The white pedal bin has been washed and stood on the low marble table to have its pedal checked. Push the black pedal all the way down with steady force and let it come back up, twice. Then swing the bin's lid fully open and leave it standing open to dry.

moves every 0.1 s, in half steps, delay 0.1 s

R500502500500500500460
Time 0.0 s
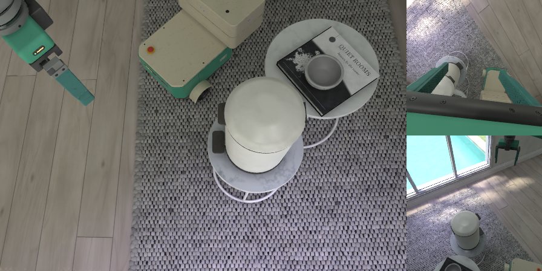C572 R428632327500600500430500572128e362588394

R503508501500498500460
R505518502497496499460
R509534504496490500460
R515548506493486499460
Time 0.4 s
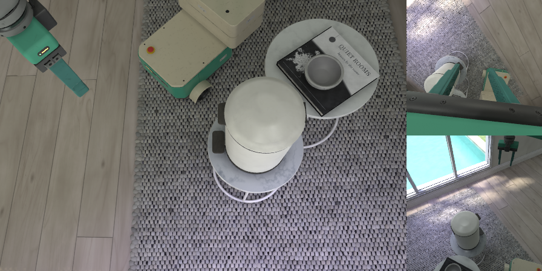C572 R429634327500600499429501570059e362589394

R522564506492482498460
R525580509490476499467
R531592510488472500500
R534598511486472499500
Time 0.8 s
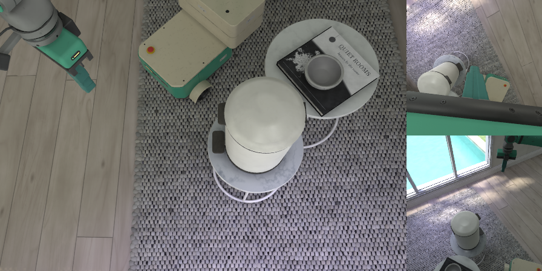C572 R434649329501600492419506558000e358596394

R535600513486470496500
R537600514486470496500
R536602512486470499500
R535602513486470499500
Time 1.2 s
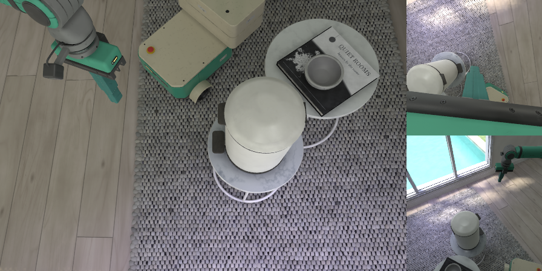C572 R441670332505598483408512538000e355608394

R535600513486470496500
R536600515486470496500e493560504
R536600515486468499500e495560503
R536600515486468499500
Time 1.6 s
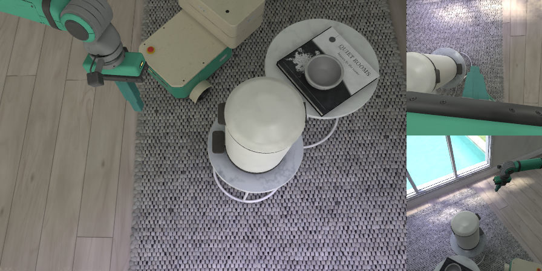C572 R449691334512596475402516515000e353622394

R537600514485470497500
R537600514485470497500
R536600515487470498500
R536600515487470498500
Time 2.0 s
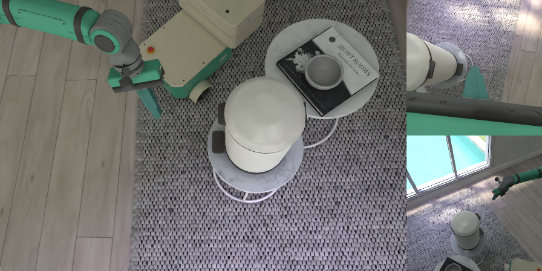C572 R457712337519593468402517490000e353636395

R536600515486470499500e506560510
R537600516486470499500
R538598515485470497500
R537598514485470497500
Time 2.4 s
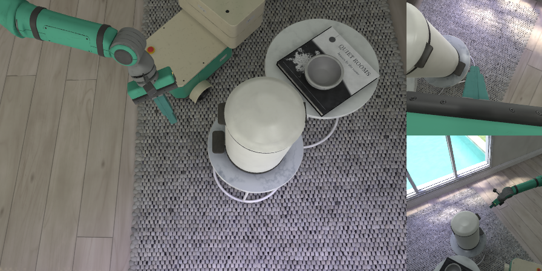C572 R465733341528589464407516467000e355651397

R536600515487470498500
R536600515487470498500
R537600514485470497500
R538600515485470497500
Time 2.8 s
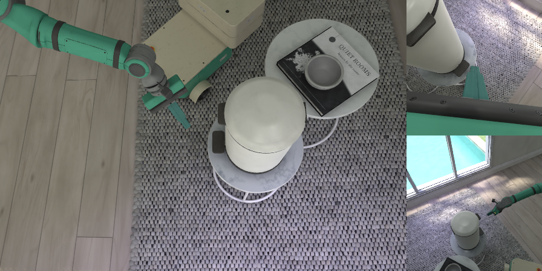C572 R473754344538585463417513445000e359663399

R538600515486470499500e526546506
R537598514486470499500e530544504
R538596511487472498500e528552514
R537592509487472498500e530554517
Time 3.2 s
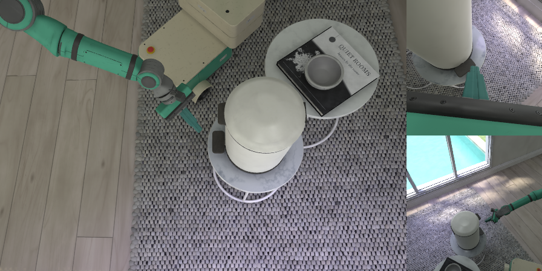C572 R481775347547580464432507427000e366675401

R533582509488476500500
R526566506490480499500
R522550502493486499500
R513534499495490498500
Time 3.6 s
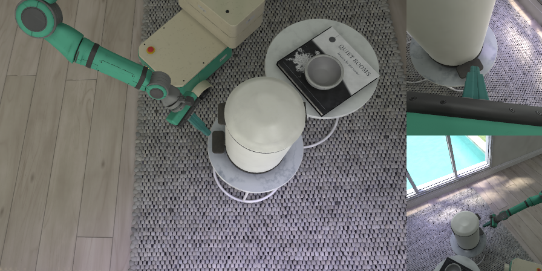C572 R488791348554577466445501416000e374685403

R509520500497494499500
hold
hold
hold
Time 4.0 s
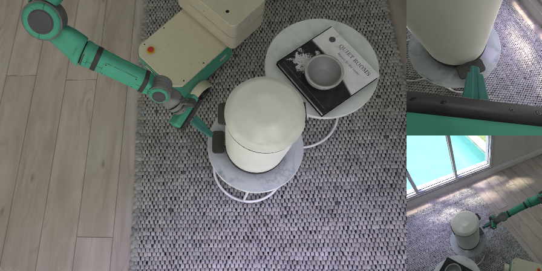C572 R489795348555577467448500414000e377687402

hold
hold
R501504497
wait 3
R506510499
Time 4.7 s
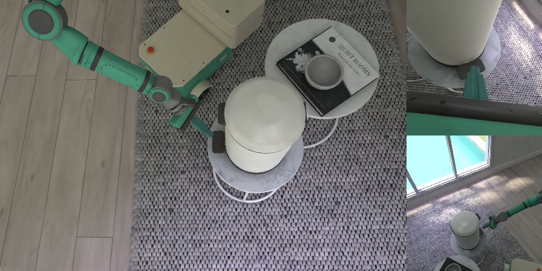C572 R489795348555577467448500414000e377687402

R512516498
R519526494
R523534492
R524540494
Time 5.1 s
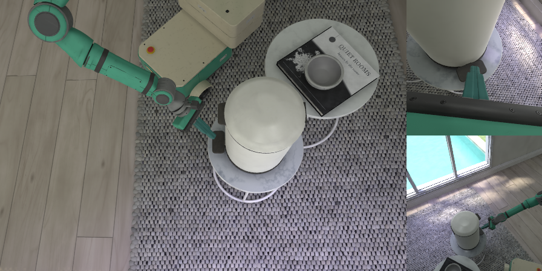C572 R493798347555577467449500414000e381689402

R516542496
R510540497
R505538497
R503536498
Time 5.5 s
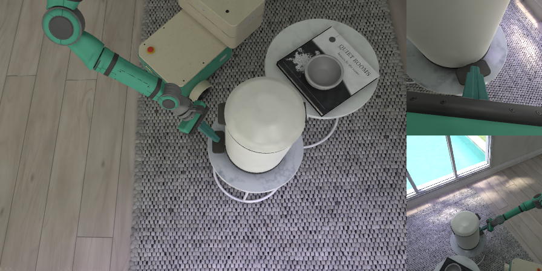C572 R496807347555577467448500414000e388693402

R502536499
R501540502
R501546502
R501546502
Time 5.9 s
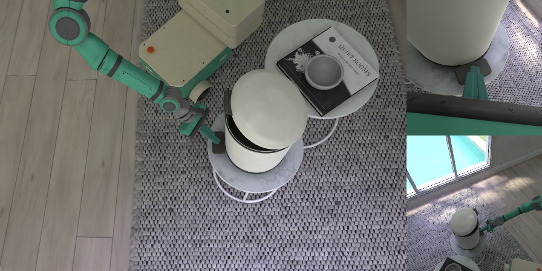C572 R496812346556576466448500414000e391696403

R501542502
hold
hold
hold
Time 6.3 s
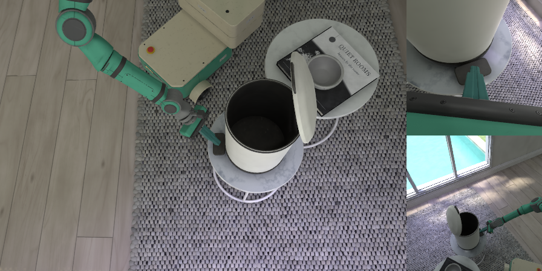C572 R496816346556576466448500414000e394699405

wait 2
R499508503
R499500503
R499486503
R500472500
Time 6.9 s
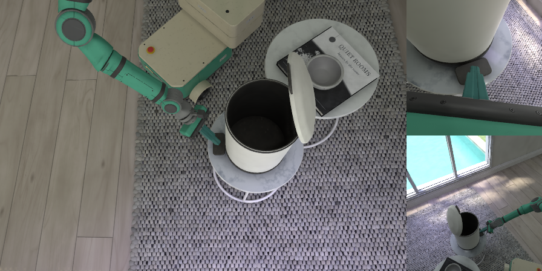C572 R496815347555576466448500414000e394699405

R501464497
R500466500
R500474500
R499484498
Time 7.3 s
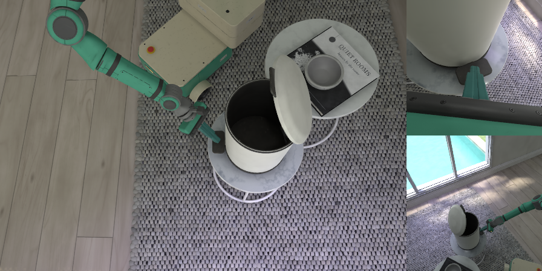C572 R496808347555577466448500415000e389695403

R501498497
R502512499
R502522499
R502526499
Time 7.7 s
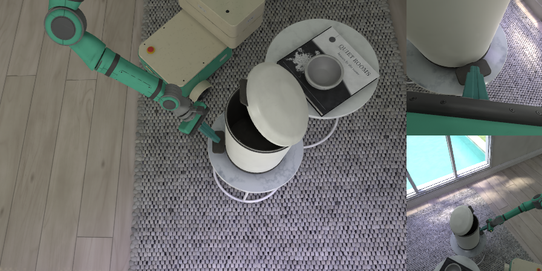C572 R496808346555577467448500414000e389694402

R502528499
R500530500
R498534501
R498540501
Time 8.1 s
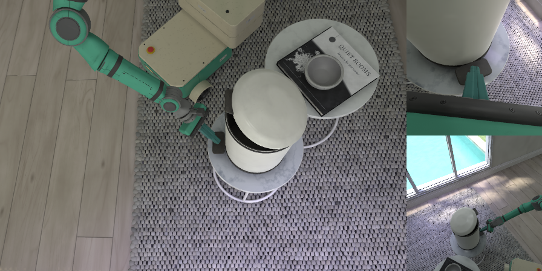C572 R496811346556576467448500414000e391696403

R500540500
R498534501
R497524499
hold
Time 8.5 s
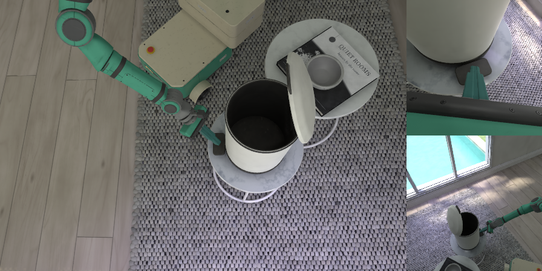C572 R496816346556576466449500414000e394699405

R501516502
R498516501
R498514501
R498506501
R498496501
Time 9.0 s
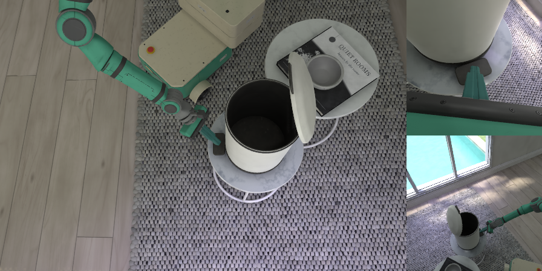C572 R496816346556576466448500414000e394699405

R498480501
R500464500
R502456499499498498500
R502452499499496494500
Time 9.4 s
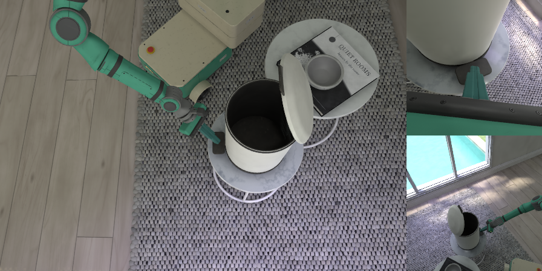C572 R496810347555576467448500414000e391696403

R501444497496494489500
R498434497493490483500
R498420497492486477500
R494408494492484473500
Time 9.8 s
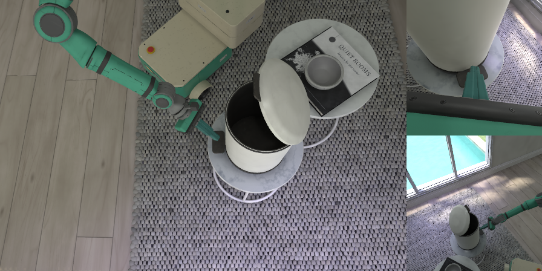C572 R496797346564570467453501412000e383691403

R494402494490482469500
R494400494488480470500
R494400494488482470500e455438484
R496400493490482469500e462440482
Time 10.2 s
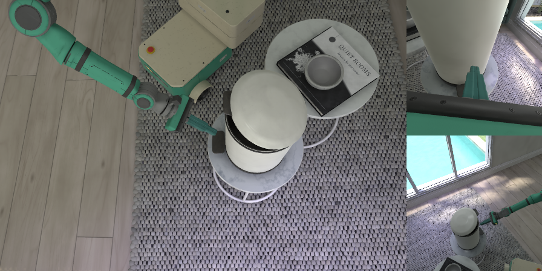C572 R494775345580552471465502406000e371682402

R500406496491484471500e470448487
R498418497491486475500e475458491
R498434497493488479500e480466493
R498448497493490483500
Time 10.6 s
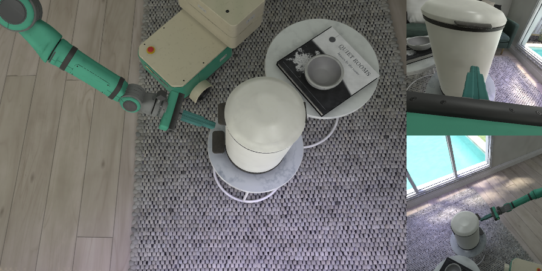C572 R494756344591534478476501403000e366673400

R499464498496494489500
R502476499498496492500
R502488499
R503498501499498498500
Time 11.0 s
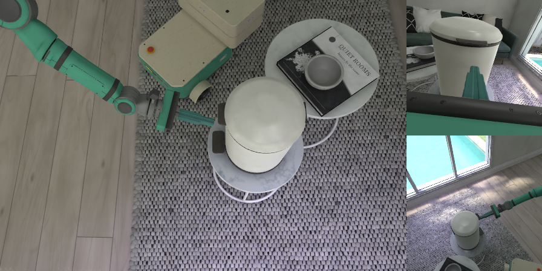C572 R494748344595526481480500402000e364671399

hold
hold
R508498498
R517492497
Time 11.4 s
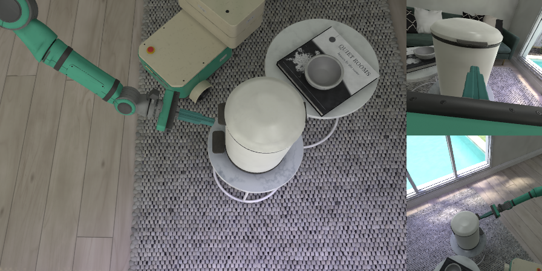C572 R494748344595526482481500402000e364670399

R524484498
R525476500
R522470502
R513468499
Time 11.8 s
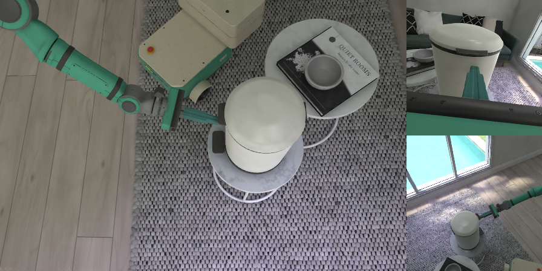C572 R499743344595526482481500402000e365670398

R506464499
R503464498
R503460501
R504454500
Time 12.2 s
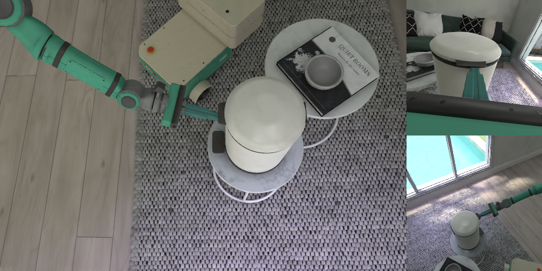C572 R500735344595526482481500402000e364665397

R507442501
R512430498
R521418497
R530412500
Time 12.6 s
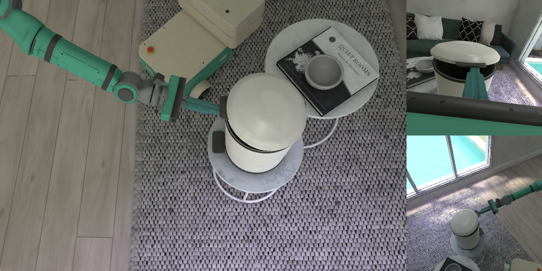C572 R502722344595526481481500402000e361658395

R539408501
R547408499
R556414498
R564418499
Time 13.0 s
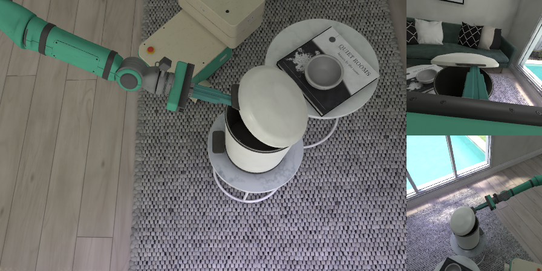C572 R511702344595526482481500402000e361648391

R570424498
R574430498
R580436499
R584442499
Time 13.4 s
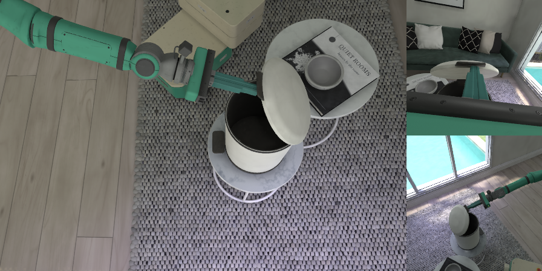C572 R527686344595526482481500402000e369642385

R590452498
R590460498
R586470498
R580478499
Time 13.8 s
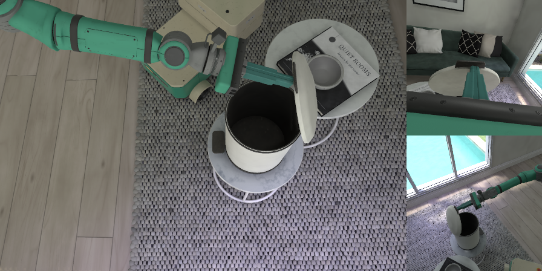C572 R546676343595526482481500402000e383641377

R572488499
R565494498
R555498497
R547500499
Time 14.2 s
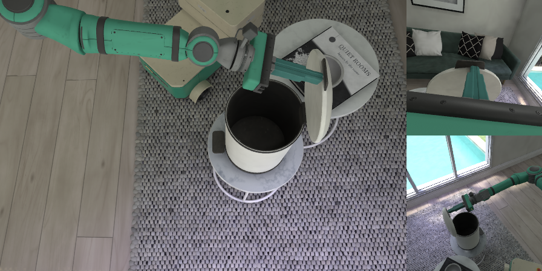C572 R561673343595526482481500402000e397642373

R537502500
R525504500
R511502499
hold
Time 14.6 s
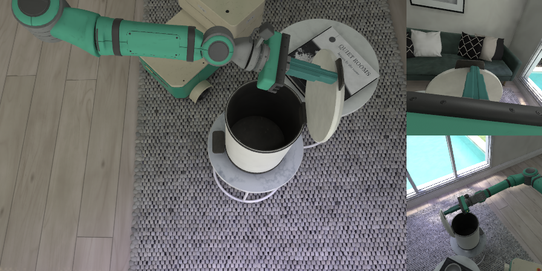C572 R568673343595526482481500402000e405644372

R500502500
hold
R498502501
R488502500
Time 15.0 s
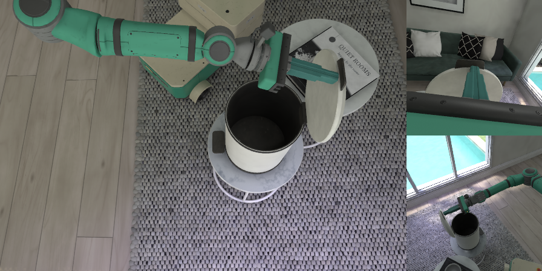C572 R568673343595526482481500402000e406644372

R478502501500500500540
R463502504500500500540
R448502506500500500540
R429502505500500500540
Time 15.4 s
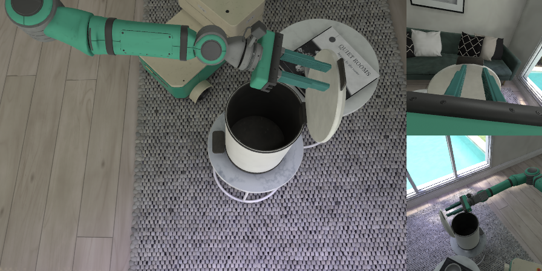C572 R562673343595526481481500402050e401644373

R417502507500500500540
R405502510500500500540
R401504512502500499539
R403504511
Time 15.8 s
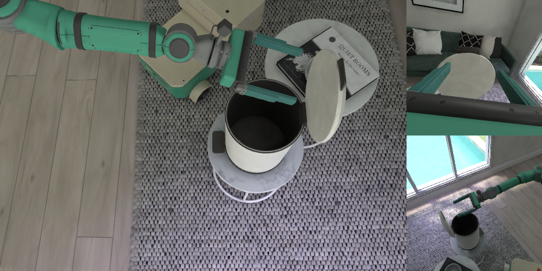C572 R544673345595526481480500402128e385642377

R412502510500498500500
R424502508
R439502506
R459502504
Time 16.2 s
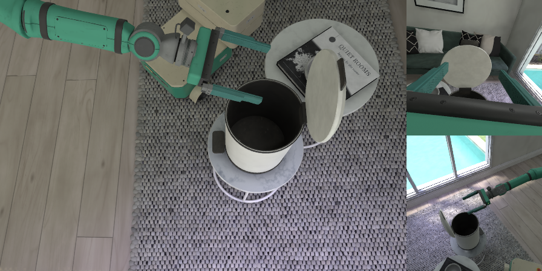C572 R526673347595526481481500402128e368636384

R472504504
R487504501
hold
hold
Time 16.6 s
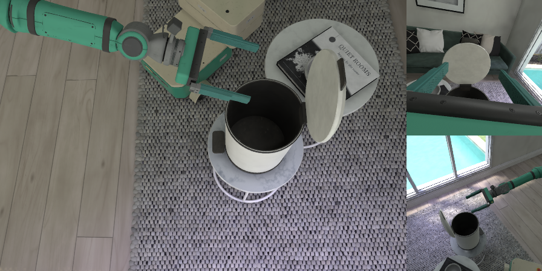C572 R521673348595526481481500402128e363633387

R500502500
hold
hold
hold
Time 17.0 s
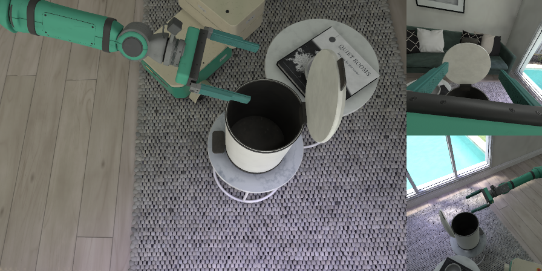C572 R521673348595526482481500402128e363633387

hold
hold
hold
hold
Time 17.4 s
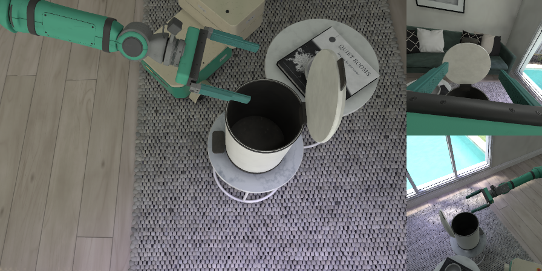C572 R521673348595526482481500402128e363633387

done
